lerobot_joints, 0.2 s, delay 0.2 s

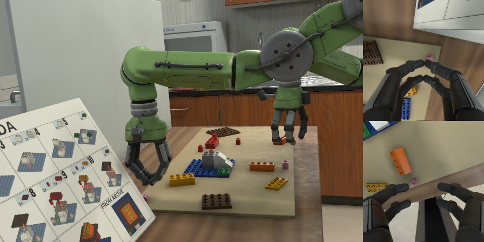R joints -34 -22 29 107 119 149 -102, 322 -36 78, 1 1 -100, -26 -97 -1, 51, tips 18 -34 133, 18 34 133, -18 34 133, -18 -34 133. L joints 5 26 22 48 141 117 -34, 612 241 62, 1 0 -100, 98 17 1, 0, tips 19 8 145, 18 -6 144, -18 -7 144, -18 6 144. Torso joints 772. Base. Camera 234 1015 366, 35 -92 -20, -94 -34 -8
{"right_j1.pos": -33.8, "right_j2.pos": -22.1, "right_j3.pos": 29.3, "right_j4.pos": 106.5, "right_j5.pos": 118.9, "right_j6.pos": 149.1, "right_j7.pos": -102.2, "right_grip.pos": 41, "right_thumb_x.pos": 18.4, "right_thumb_y.pos": -33.8, "right_thumb_z.pos": 132.9, "right_index_x.pos": 18.4, "right_index_y.pos": 33.5, "right_index_z.pos": 132.7, "right_middle_x.pos": -18.4, "right_middle_y.pos": 33.7, "right_middle_z.pos": 133.2, "right_ring_x.pos": -18.4, "right_ring_y.pos": -33.6, "right_ring_z.pos": 133.2, "left_j1.pos": 4.8, "left_j2.pos": 26.5, "left_j3.pos": 21.5, "left_j4.pos": 47.5, "left_j5.pos": 141.1, "left_j6.pos": 116.8, "left_j7.pos": -33.9, "left_grip.pos": 0, "left_thumb_x.pos": 18.5, "left_thumb_y.pos": 8.4, "left_thumb_z.pos": 144.8, "left_index_x.pos": 18.4, "left_index_y.pos": -6.2, "left_index_z.pos": 144.2, "left_middle_x.pos": -18.4, "left_middle_y.pos": -7.5, "left_middle_z.pos": 144.3, "left_ring_x.pos": -18.4, "left_ring_y.pos": 6.4, "left_ring_z.pos": 144.4, "t1.pos": 771.7, "forward.pos": 0.0, "left.pos": 0.0, "turn_left.pos": 0.0}

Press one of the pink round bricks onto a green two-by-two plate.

{"right_j1.pos": -33.8, "right_j2.pos": -23.5, "right_j3.pos": 29.5, "right_j4.pos": 106.9, "right_j5.pos": 119.3, "right_j6.pos": 148.6, "right_j7.pos": -104.6, "right_grip.pos": 41, "right_thumb_x.pos": 18.4, "right_thumb_y.pos": -33.7, "right_thumb_z.pos": 133.4, "right_index_x.pos": 18.4, "right_index_y.pos": 33.7, "right_index_z.pos": 132.6, "right_middle_x.pos": -18.4, "right_middle_y.pos": 33.8, "right_middle_z.pos": 133.4, "right_ring_x.pos": -18.4, "right_ring_y.pos": -33.7, "right_ring_z.pos": 133.4, "left_j1.pos": 2.4, "left_j2.pos": 19.5, "left_j3.pos": 27.0, "left_j4.pos": 51.6, "left_j5.pos": 138.6, "left_j6.pos": 121.0, "left_j7.pos": -46.9, "left_grip.pos": 0, "left_thumb_x.pos": 18.5, "left_thumb_y.pos": 10.8, "left_thumb_z.pos": 146.6, "left_index_x.pos": 18.4, "left_index_y.pos": -11.4, "left_index_z.pos": 146.6, "left_middle_x.pos": -18.4, "left_middle_y.pos": -11.5, "left_middle_z.pos": 147.0, "left_ring_x.pos": -18.4, "left_ring_y.pos": 11.3, "left_ring_z.pos": 147.1, "t1.pos": 771.7, "forward.pos": -0.1, "left.pos": 0.1, "turn_left.pos": 0.0}
